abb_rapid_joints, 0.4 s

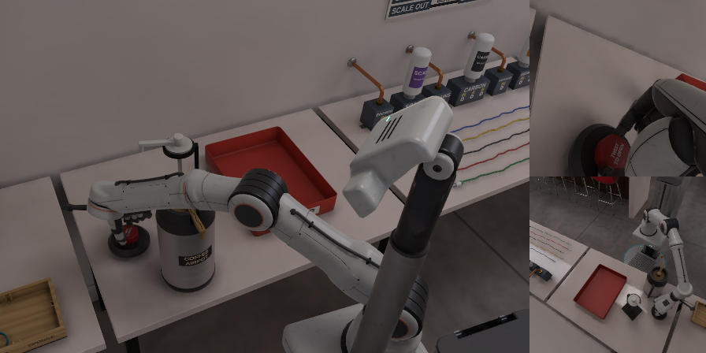R joints -48 57 63 -61 67 77, 657 477 825, -1 0 -100, 91 -42 -1, 28, tips 22 33 176, 22 100 178, 9 64 89, -15 61 79, -31 60 72. Torso joints 504. Base. Camera -403 531 1986, 68 -30 -67, -35 -93 7
MoveAbsJ [-47.5,56.7,62.6,-60.9,66.7,76.9], vmax, fine, tool0;
g_MoveTo 27.9;
Set_thumb [22.0,32.9,176.1];
Set_index [21.9,100.4,177.6];
Set_middle [9.3,63.8,89.3];
Set_ring [-14.7,60.7,79.4];
Set_little [-31.2,59.7,72.4];
Set_torso [504.2];
Set_base [0.0,0.0,0.0];

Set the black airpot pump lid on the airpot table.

MoveAbsJ [-47.5,57.5,62.8,-61.1,65.8,78.1], vmax, fine, tool0;
g_MoveTo 13.1;
Set_thumb [22.8,44.9,174.1];
Set_index [22.7,89.4,175.6];
Set_middle [9.3,63.9,89.2];
Set_ring [-14.6,60.8,79.1];
Set_little [-30.0,58.9,73.0];
Set_base [-0.2,0.0,0.0];
